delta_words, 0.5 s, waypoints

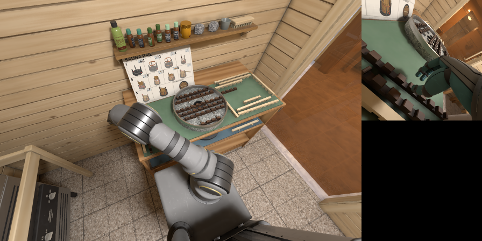R -169 668 410, 12 99 5, 91 -13 40, 19, tips 13 23 104, 21 55 106, 5 55 105. Base. Head -22 56. Camera 721, 0 83 56, 100 0 0

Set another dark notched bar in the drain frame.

R left 5 down 16 near 6 tipnear 1 ccw 2 tipleft 3 close 1t500500500m500500500 B500500500
